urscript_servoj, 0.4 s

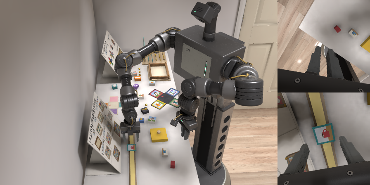R joints 85 2 -114 73 -65 2 -74, 543 -60 85, -1 0 -100, -83 55 1, 64. L joints 121 38 -117 126 -70 15 -16, 439 261 312, 0 0 -100, -18 -98 0, 13. Torso joints 829. Base. Camera 1178 942 1321, -46 -65 -60, -81 59 -2
servoj([1.4831, 0.0421, -1.9953, 1.2812, -1.1418, 0.0424, -1.2893]) # right
rq_move(106) # right
servoj([2.1055, 0.6667, -2.0416, 2.1936, -1.2269, 0.2628, -0.2763]) # left
rq_move(224) # left
set_torso([0.829])
set_base([0.000, 0.000, 0.0000])

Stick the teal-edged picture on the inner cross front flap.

servoj([1.3864, 0.0062, -2.0445, 1.1662, -1.0661, 0.0065, -1.3474]) # right
servoj([2.1058, 0.6671, -2.0415, 2.1950, -1.2269, 0.2625, -0.2754]) # left
set_base([0.000, 0.000, 0.0001])
